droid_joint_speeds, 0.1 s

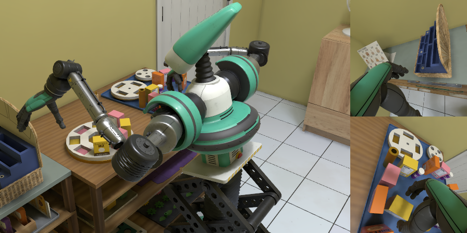R joints 113 86 -96 136 70 -83 70, 422 -282 877, -20 7 -98, 93 -30 -21, 58, tips 15 10 124, 24 83 125, 6 83 125, -10 40 66, -21 39 59. L joints 81 117 -35 120 91 -89 45, 359 490 1088, -1 0 -100, -81 -59 1, 96, tips 15 12 123, 21 -106 124, 4 -106 125, -13 -107 122, -28 -104 102. Torso joints 163. Base. Camera -585 1079 1753, 51 -69 -52, -80 -60 2

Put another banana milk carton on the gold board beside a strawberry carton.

[-0.26, 0.01, -0.14, 0.00, -0.32, 0.25, 0.10, 0.40, 0.000, 0.000, 0.000, 0.000, 0.000, 0.000, 0.000, 0.000, 0.000, 0.000, 0.000, 0.000, 0.000, 0.000, 0.000, -0.01, -0.01, 0.01, 0.00, 0.00, -0.01, 0.01, 0.00, 0.000, 0.000, 0.000, 0.000, 0.000, 0.000, 0.000, 0.000, 0.000, 0.000, 0.000, 0.000, 0.000, 0.000, 0.000, 0.000, 0.000, 0.000, 0.00]
